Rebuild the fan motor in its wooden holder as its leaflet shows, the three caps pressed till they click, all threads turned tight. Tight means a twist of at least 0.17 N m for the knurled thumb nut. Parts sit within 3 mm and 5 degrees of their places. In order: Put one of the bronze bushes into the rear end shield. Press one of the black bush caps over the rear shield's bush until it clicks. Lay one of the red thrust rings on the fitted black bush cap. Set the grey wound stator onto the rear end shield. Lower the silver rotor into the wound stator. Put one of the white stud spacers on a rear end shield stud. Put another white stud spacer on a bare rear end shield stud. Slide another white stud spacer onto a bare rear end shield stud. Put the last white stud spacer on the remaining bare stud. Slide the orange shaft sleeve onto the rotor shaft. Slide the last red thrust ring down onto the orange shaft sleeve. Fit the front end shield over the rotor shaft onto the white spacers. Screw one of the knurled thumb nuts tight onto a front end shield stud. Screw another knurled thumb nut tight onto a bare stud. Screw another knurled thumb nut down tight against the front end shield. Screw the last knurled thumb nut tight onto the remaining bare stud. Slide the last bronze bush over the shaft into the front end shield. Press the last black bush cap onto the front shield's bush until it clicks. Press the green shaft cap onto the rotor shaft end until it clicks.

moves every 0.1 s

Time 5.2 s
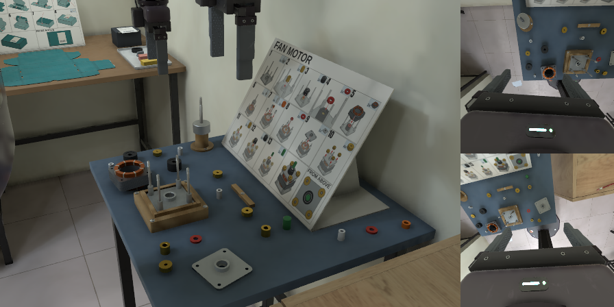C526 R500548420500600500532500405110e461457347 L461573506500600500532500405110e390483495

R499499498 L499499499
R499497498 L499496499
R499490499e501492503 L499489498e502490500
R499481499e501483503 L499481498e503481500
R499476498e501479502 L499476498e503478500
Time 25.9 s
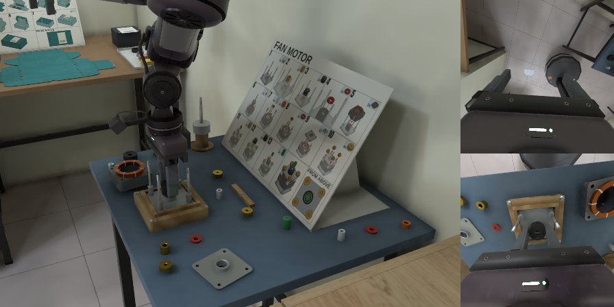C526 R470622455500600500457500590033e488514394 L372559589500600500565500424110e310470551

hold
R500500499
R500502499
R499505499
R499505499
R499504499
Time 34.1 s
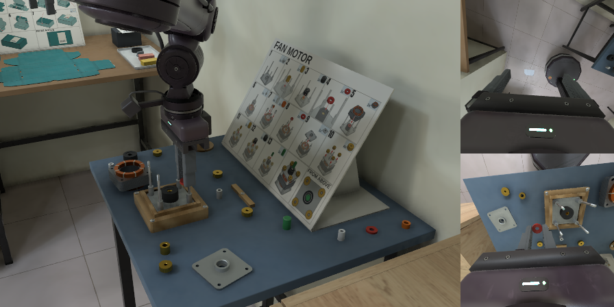C526 R481606437500600500457500590021e477511368 L372559588500600500565500424110e310469552

R484497525
R481508529e520500537
R480516532e520502543
R484522527
R488526518
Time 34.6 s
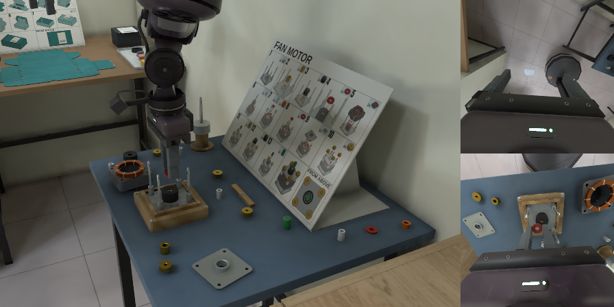C526 R471613454500600499457501590021e487512387 L372559589500600500565500424110e310469551

R493524509
R497518502
R499509499
hold
R500500499
hold
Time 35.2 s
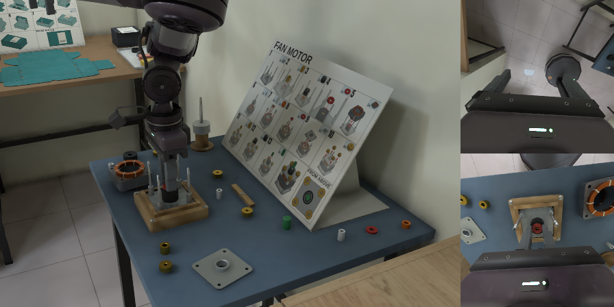C526 R470619455500600500457500590021e488516392 L372559588500600500565500424110e310470551

hold
R501501499
R501503500
R501504500
R500504499500500500512
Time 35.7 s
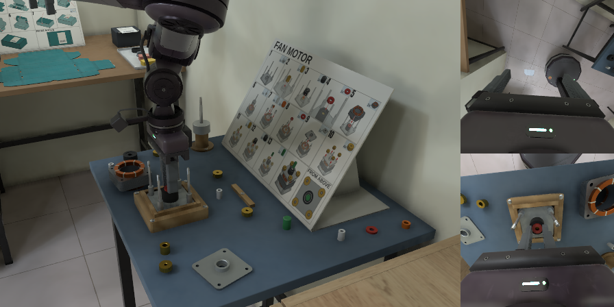C526 R471621456500600500457500590021e488516393 L372559588500600500565500424110e310470551

hold
hold
hold
hold
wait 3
R500489499500505499500
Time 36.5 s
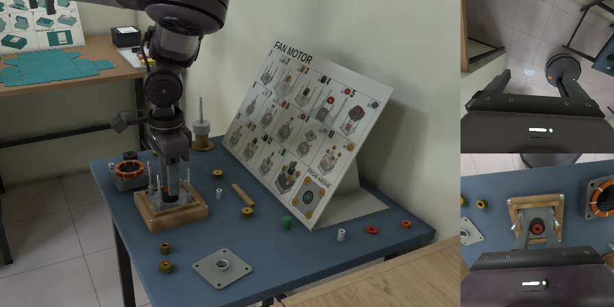C526 R471621456500600500457500590033e488516393 L372559588500600500565500424110e310470551

R499478500500512499500
R495469504501521500500
R491465507500527501500e502488504
R487469512500528500500e504488515
R482478518500527500540e506490525
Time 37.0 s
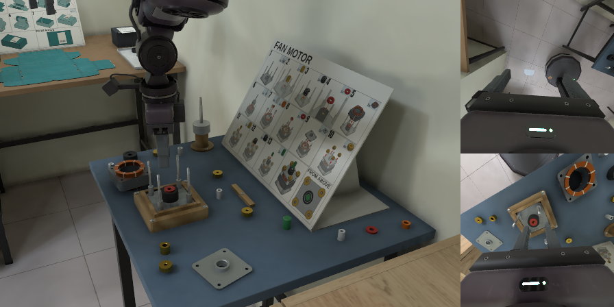C526 R467606459500600500495500600033e489511394 L372559588500600500565500424110e310470551

R476489524500529500540e506491538 Le502499501
R471498528500532500540e505494549
R468507532500536500540e503503554
R467514533500538501540e498506556
R471520528500536501540e494508550
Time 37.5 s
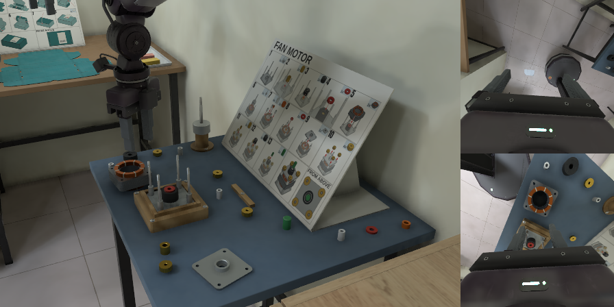C526 R452606476500600500555500583056e490510420 L372559589500600500565500424110e310470551

R478523521501532500540e493515536
R487523511501525500529e494518521
R494519504501517500500
R499510500500509500500
hold
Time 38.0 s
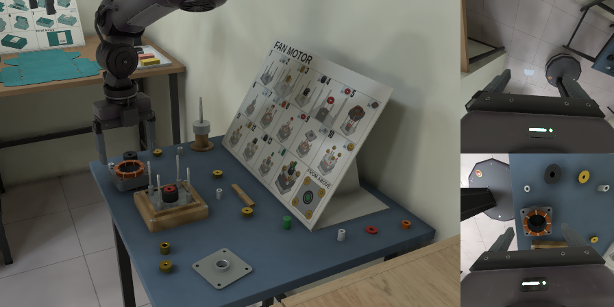C526 R445617482500600500584500554100e488517431 L372559588500600500565500424110e310470551

hold
hold
R499509499
R499519498501500500500
R499525498
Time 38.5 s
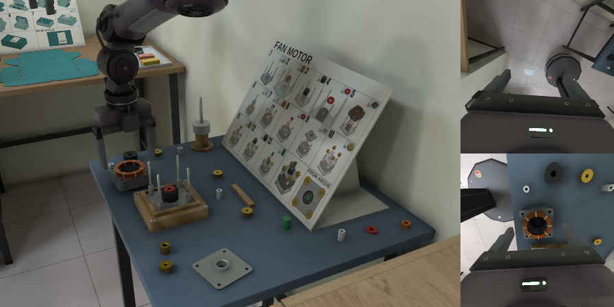C526 R445621482500600500584500554100e487520431 L372559589500600500565500424110e310470551

R500525498
R500520498
R500513498
R500506499
hold
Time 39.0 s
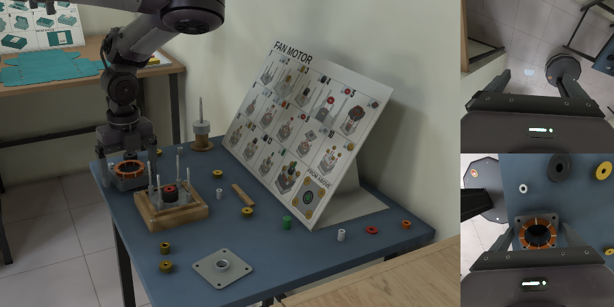C526 R445631482500600500584500554100e486525432 L372559589500600500565500424110e309470551

hold
R500499499500500500460
R500499499500500500460
R500499499500500500460
hold
R500500498500500500460
R500500498500500500460
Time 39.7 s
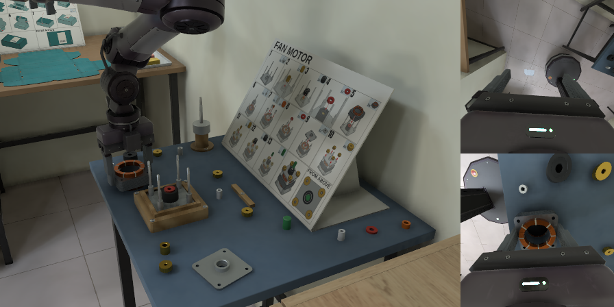C526 R445631482500600500584500554076e486525432 L372559589500600500565500424110e310470551

R500500498500500500490
R500500498500500500490
R500500498500500500490
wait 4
R500490498
R500479498500501500500e503488498
R502465499501502500500e505480494
R503454495501502500500e506474489
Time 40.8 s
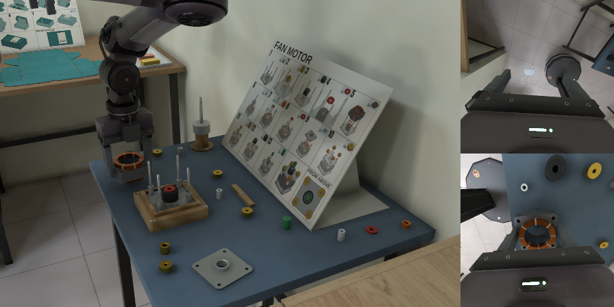C526 R446623482500600500585500553076e488521430 L372559589500600500565500424110e309470551

R506453492500503500500e507473485
R510459488500503500500e506477480
R515466484500502500500e505479475
R519472480500502500500e503473473
R522480475500503500500e502476466
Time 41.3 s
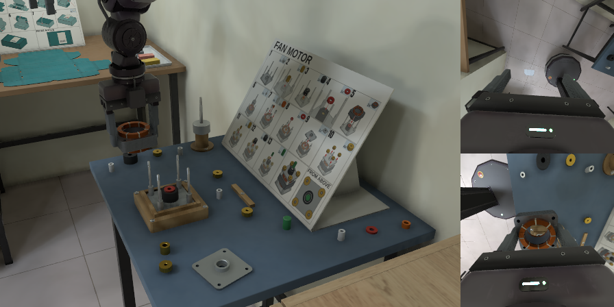C526 R451604476500600500587500549076e490507418 L372559589500600500565500424110e309470551

R525485472e501486457
R529490467500502500500
R532495466500503500500
R526501471500503500500
R519505479500502499500
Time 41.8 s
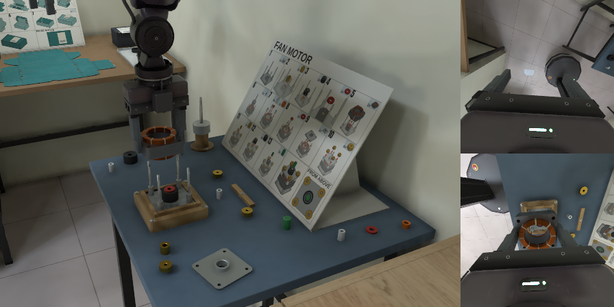C526 R468600458500600500590500544076e488504393 L372559588500600500565500424110e309469552

R509509489
R503509497500501500500
R500505500
hold
hold
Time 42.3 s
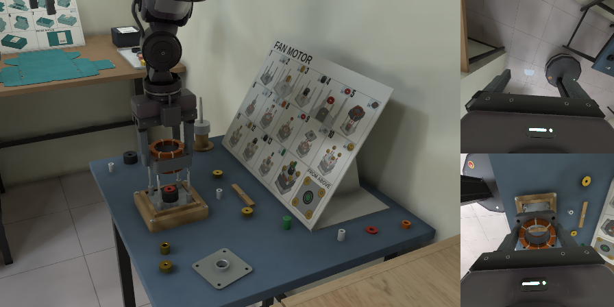C526 R470605456500600500590500543076e488507390 L372559589500600500565500424110e310469552

hold
hold
R499500499
R499503499
R499503499
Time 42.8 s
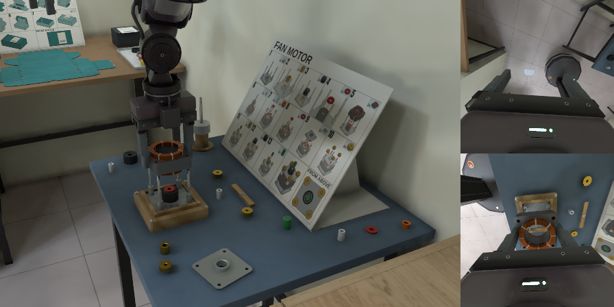C526 R470606455500600500590500543076e488507390 L372559588500600500565500424110e310469552

R499501499
R499500499
R499498499
hold
hold
hold
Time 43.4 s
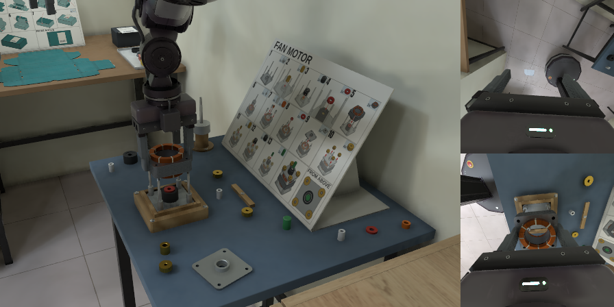C526 R470607455500600500590500543076e488508390 L372559588500600500565500424110e310469552

R499504499
R499511499
R500515499e503503508
R500517499
R499516500
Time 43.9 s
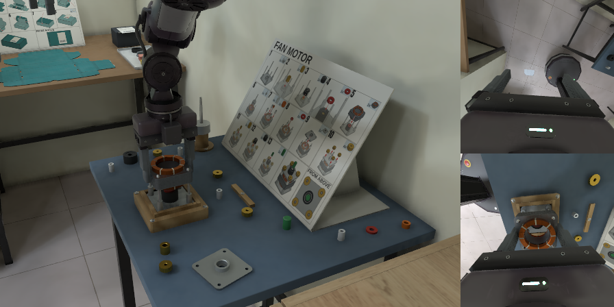C526 R470615456500600500590500543076e488510393 L372559588500600500565500424110e310470551

R499514499
R500510499
R499508499500499499516
hold
R499499499500500500500
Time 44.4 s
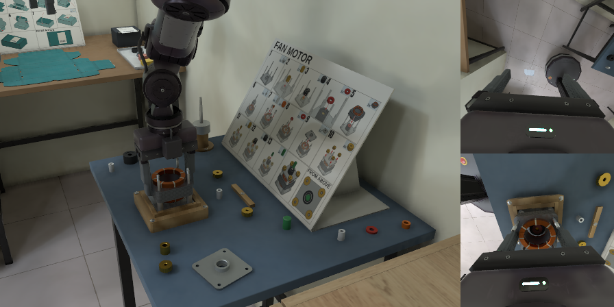C526 R470621456500600500590500544076e489513395 L372559588500600500565500424110e309470551

hold
hold
hold
hold
hold
R499490499
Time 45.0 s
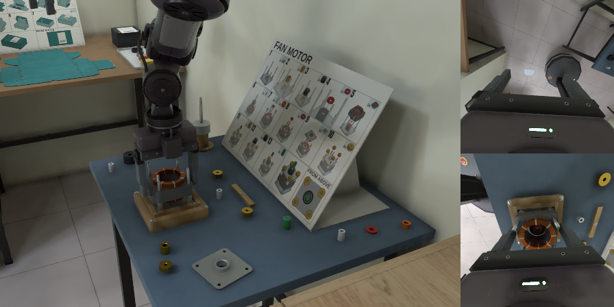C526 R470620456500600500590500544092e489513395 L372559588500600500565500424110e310470551

R499479499
R500471500
R500467503
R501468510e501485506
R503471518500500500460e503484515
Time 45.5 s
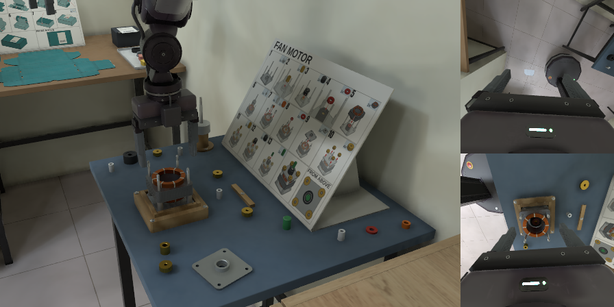C526 R471604459500600500590499544092e488506393 L372559588500600500565500424110e310470551

R504475528500500500460
R505480535500500500460
R506484541500500500460
R507487547500500500460e500484549
R508490550500500500472e497484551
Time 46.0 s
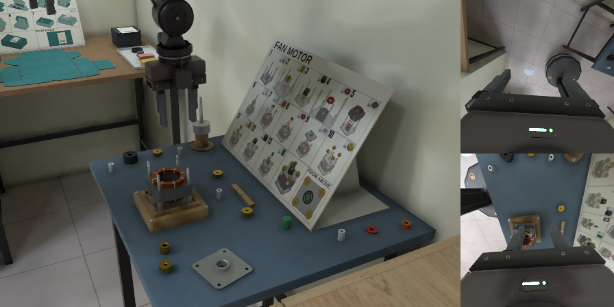C526 R474595479500600500590500544052e490499412 L372559588500600500565500424110e310470551

R509492551e494491549
R508495551
R508496551
R508498550
R508499549
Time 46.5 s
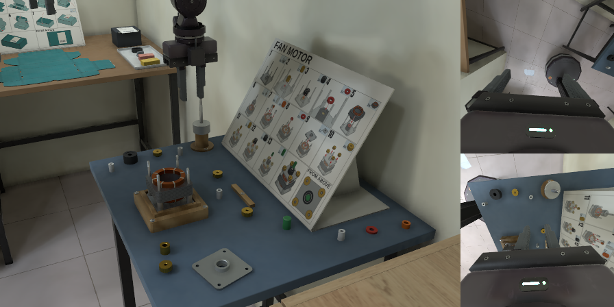C526 R480593511500600500590500543030e485498438 L372559589500600500565500424110e309470551

R508501547
R508503543
R505506530
R503507516
R502504505
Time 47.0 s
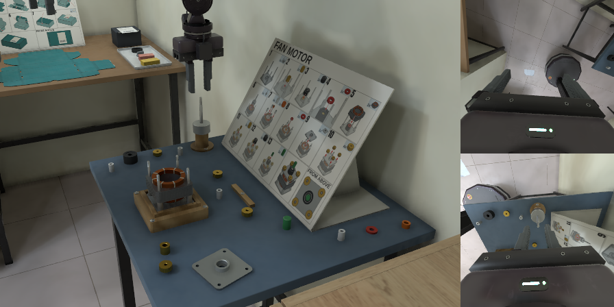C526 R482596529500600500590500543030e475502457 L372559589500600500565500424110e309470551

R501501499
hold
hold
hold
hold
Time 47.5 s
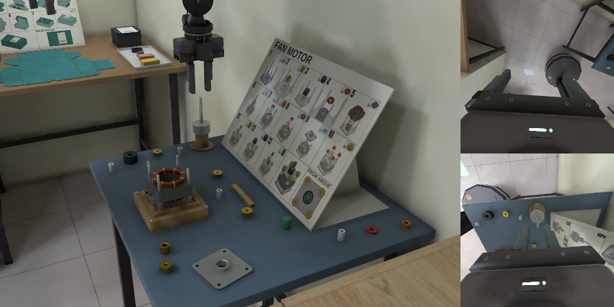C526 R483596529500600500590500543030e475502458 L372559589500600500565500424110e309470551

R500506498
R500514497
R500521497e496511506
R500525498e494512508
R499523498
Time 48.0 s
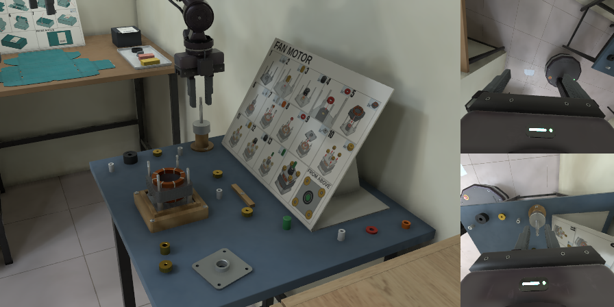C526 R483606528500600500590500543030e474507459 L372559589500600500565500424110e309470551

R499519498
R500514498
R500508498
R500504498
hold
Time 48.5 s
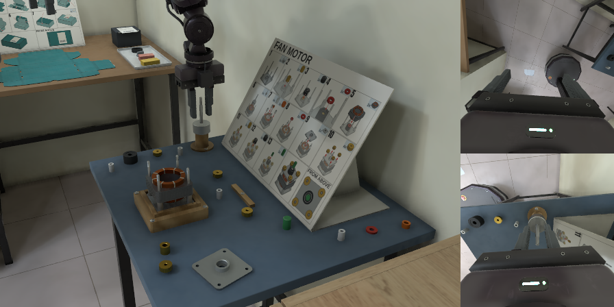C526 R483612528500600500590500543030e473511460 L372559589500600500565500424110e309470551

hold
R499499499500500500470
hold
hold
hold
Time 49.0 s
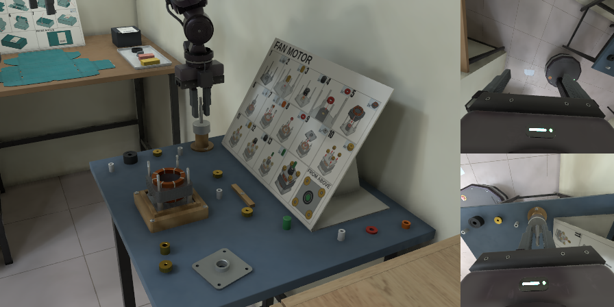C526 R483612528500600500590500543012e473511461 L372559589500600500565500424110e309470551

hold
hold
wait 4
R500499497
hold
hold
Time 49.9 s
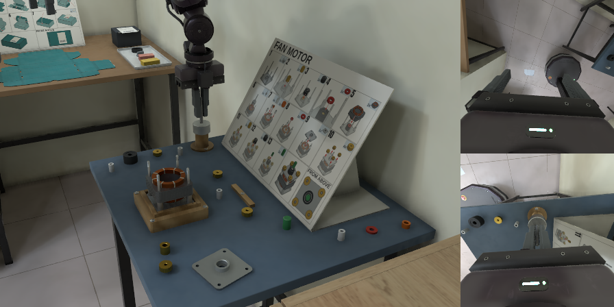C526 R483612528500600500590500543008e473511460 L372559589500600500565500424110e309470551

hold
R499488497
R499477497
R500470498
R499469497
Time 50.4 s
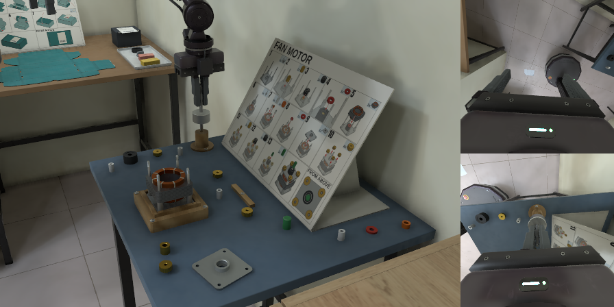C526 R483603528500600500590500543008e474507459 L372559589500600500565500424110e309470551

R498475492
R497483485
R496486472
R494484460
R492483451e520486458
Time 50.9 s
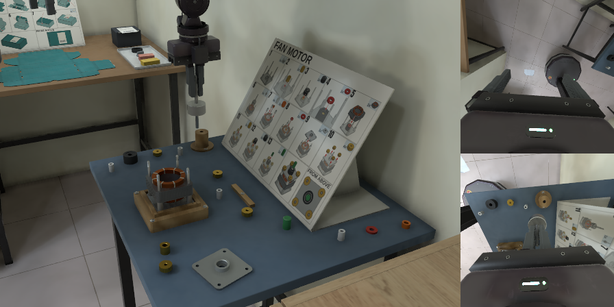C526 R480593514501600500590499543008e482500446 L372559589500600500565500424110e309470551

R492482448e515480458
R491482447e510478459
R490483447e508484456
R491485448e507491453
R492486447e504495453
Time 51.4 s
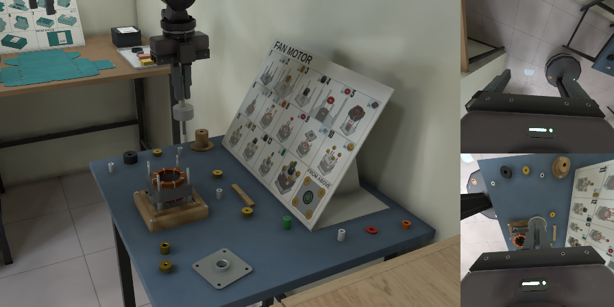C526 R475585486501600501590499543008e488491420 L372559589500600500565500424110e309470551

R492488447
R491491447
R492496452
R493502459
R495510468
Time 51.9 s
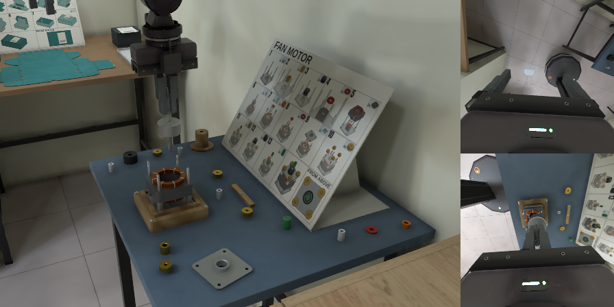C526 R471583461500600501590499543008e487493393 L372559588500600500565500424110e309470551

R497516476
R498523485
R498527493
R499524497
R499518499
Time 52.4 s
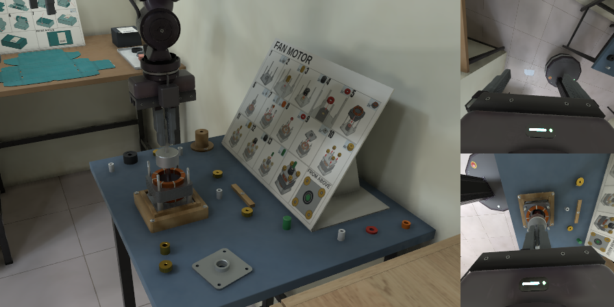C526 R470596455500600500590500543008e487500389 L372559589500600500565500424110e310470551

R499509499
hold
hold
hold
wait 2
R500498500
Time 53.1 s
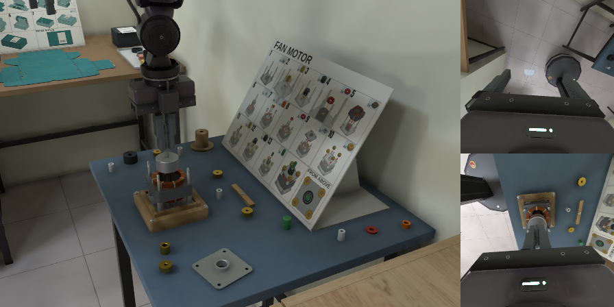C526 R470598455500600500590500543008e487501389 L372559588500600500565500424110e310470551

hold
R499499500
hold
hold
hold
R500501499
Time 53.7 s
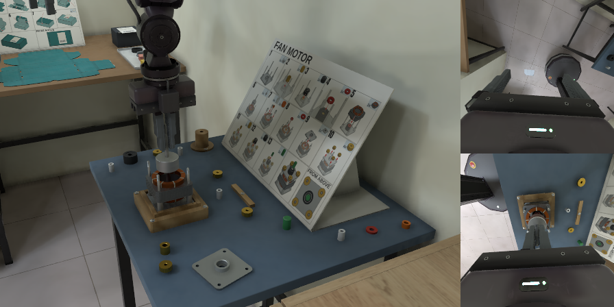C526 R470598456500600500590500543008e487501390 L372559588500600500565500424110e310470551

R500504499
R500505499
R499504499
hold
hold
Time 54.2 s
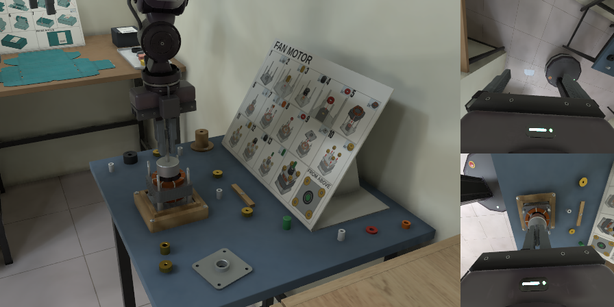C526 R470601456500600500590500543008e487502390 L372559588500600500565500424110e310470551

hold
R500506499
R500513499
R499516499
R500516500
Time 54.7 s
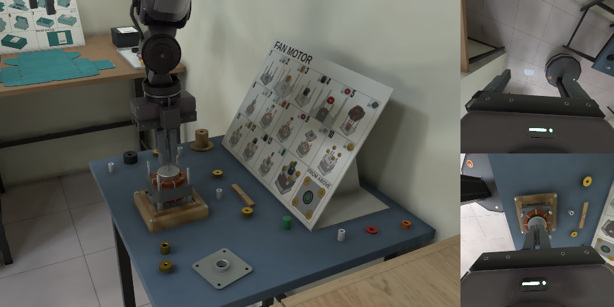C526 R470607456500600500590500543008e488504392 L372559588500600500565500424110e310470551

R500513499
R499508499500500500518
R499503499
hold
hold
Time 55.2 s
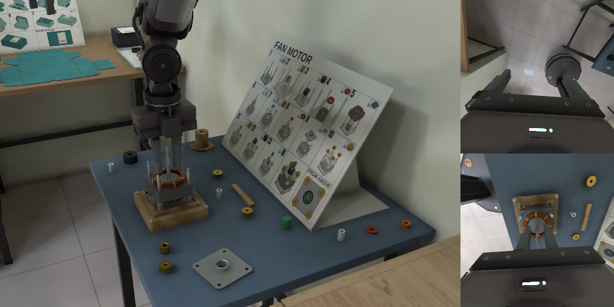C526 R470610456500600500590500543026e489506393 L372559588500600500565500424110e310470551

hold
hold
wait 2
R499490499
R500479499
R500469499
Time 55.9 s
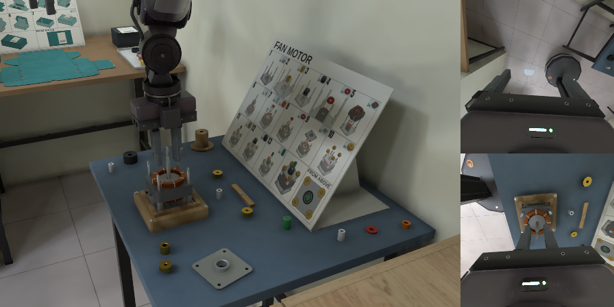C526 R470604456500600500590500543026e488504392 L372559589500600500565500424110e310470551

R500463499500500500503
R503468500
R508479503
R516493507
R524505511
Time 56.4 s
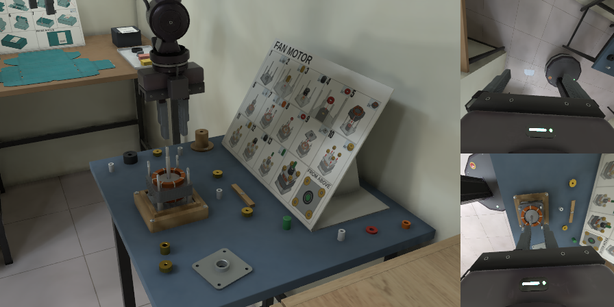C526 R474593458500600500590500543026e487500389 L372559588500600500565500424110e310470551

R531517514
R534527515e506505522
R531534514e506508524
R526537512e505512525
R519540508
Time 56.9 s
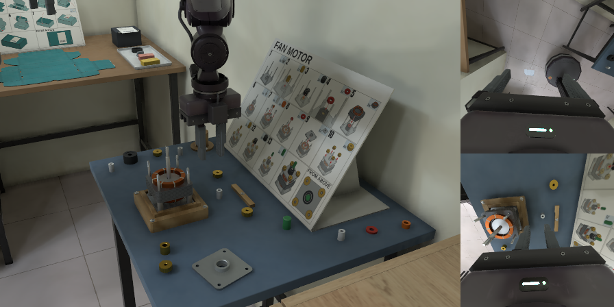C526 R491608466500600499590501544029e490504400 L372559589500600500565500424110e309470551

R513539505
R507531502
R502520500
R500509499
hold
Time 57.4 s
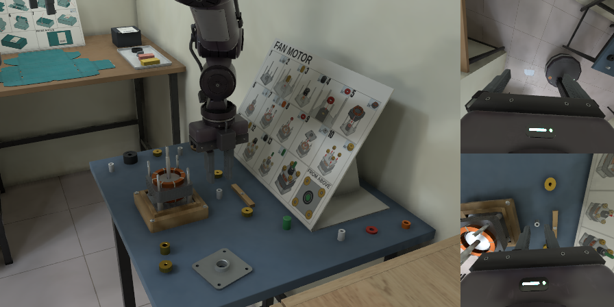C526 R495623467500600500590500544029e491511406 L372559588500600500565500424110e309470551

hold
R499500499
hold
R499505499
R499511499
R499514498
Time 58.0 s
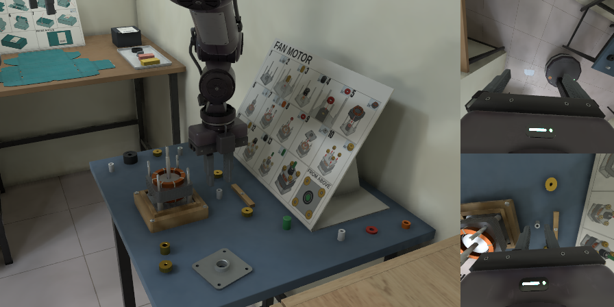C526 R495625467500600500590500544029e491512407 L372559588500600500565500424110e309470551

R500514498
R500511499
R500507499e499510500
R500503499
R499501498
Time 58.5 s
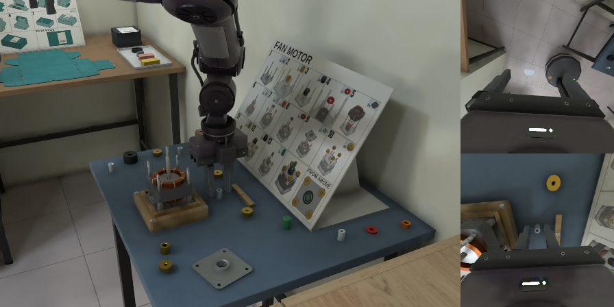C526 R495630467500600500590500544029e490516408 L372559589500600500565500424110e309469551

hold
R500499499500500500471
hold
hold
hold
hold
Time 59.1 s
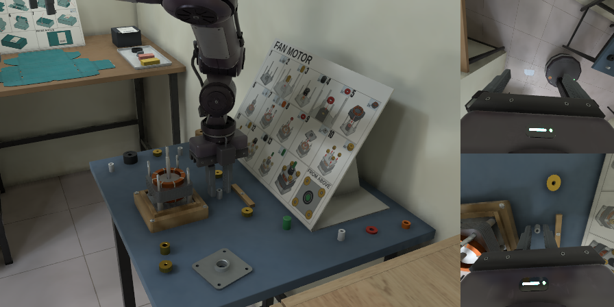C526 R495631467500600500590500544017e490516408 L372559589500600500565500424110e309470551

hold
hold
hold
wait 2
R499490499
R498479499
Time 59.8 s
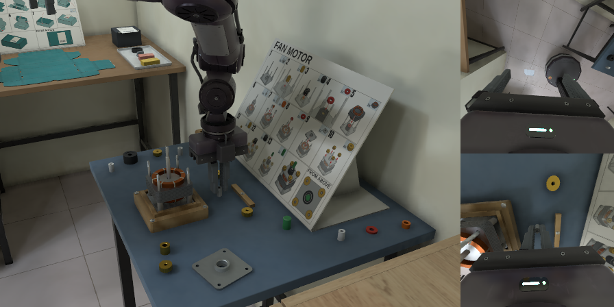C526 R495628467500600500590500544011e490515407 L372559589500600500565500424110e309470551

R495468499
R490460498
R483458497
R476460497500500500500e499483491 Le504499501
R470465497e499484493
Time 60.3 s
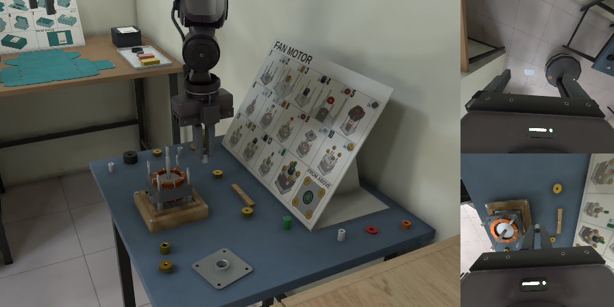C526 R486606467501600500590499544011e490507400 L372559588500600500565500424110e310470551

R467471497
R470482497
R477492497
R487502498
R494508499
